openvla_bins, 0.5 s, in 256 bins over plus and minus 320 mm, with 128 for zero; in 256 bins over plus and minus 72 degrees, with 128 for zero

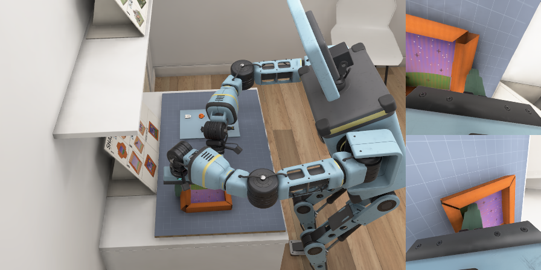R 56 184 1607, 5 96 26, 4 26 -96, 0. L -93 216 1568, -8 72 69, -99 -1 -10, 0. Base. Camera 1279, -2 -72 -70

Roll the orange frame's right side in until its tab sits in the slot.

128 128 128 128 128 128 0 134 126 127 128 125 131 0 128 128 128
